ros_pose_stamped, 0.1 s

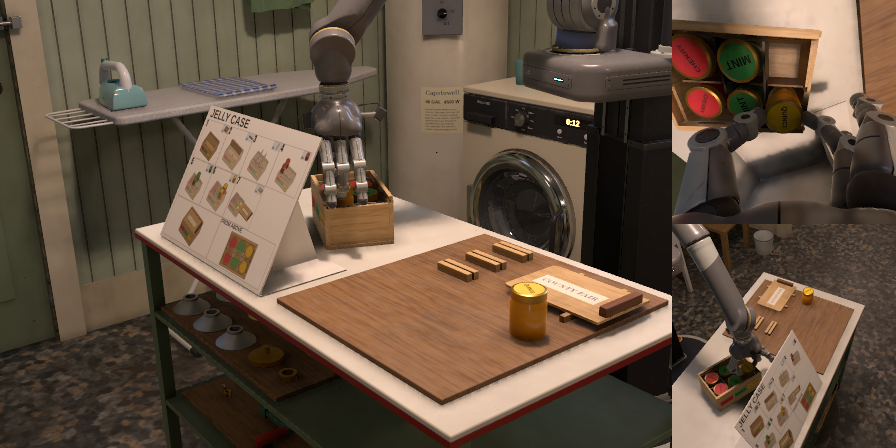R 643 53 125, 0 3 -100, 14 99 3, 46, tips 0 -36 175, 30 94 177, 0 33 178, -30 95 177. Base. Camera 1110 1615 610, -27 -91 -33, -95 29 -4
pose: {position: {x: 0.6429, y: 0.0525, z: 0.1247}, orientation: {x: -0.069, y: -0.998, z: -0.015, w: 0.000}}
gripper: {position: 0.0456}
thumb: {thumb_x: 0.0000, thumb_y: -0.0356, thumb_z: 0.1754}
index: {index_x: 0.0303, index_y: 0.0943, index_z: 0.1767}
middle: {middle_x: 0.0000, middle_y: 0.0333, middle_z: 0.1776}
ring: {ring_x: -0.0303, ring_y: 0.0946, ring_z: 0.1767}
base: {forward: 0.0000, left: 0.0000, turn_left: 0.000}

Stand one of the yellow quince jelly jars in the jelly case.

pose: {position: {x: 0.6429, y: 0.0522, z: 0.1152}, orientation: {x: -0.069, y: -0.998, z: -0.016, w: -0.002}}
gripper: {position: 0.0308}
thumb: {thumb_x: 0.0000, thumb_y: -0.0137, thumb_z: 0.1687}
index: {index_x: 0.0303, index_y: 0.0943, index_z: 0.1768}
middle: {middle_x: 0.0000, middle_y: 0.0011, middle_z: 0.1665}
ring: {ring_x: -0.0303, ring_y: 0.0945, ring_z: 0.1767}
base: {forward: 0.0001, left: 0.0000, turn_left: 0.000}
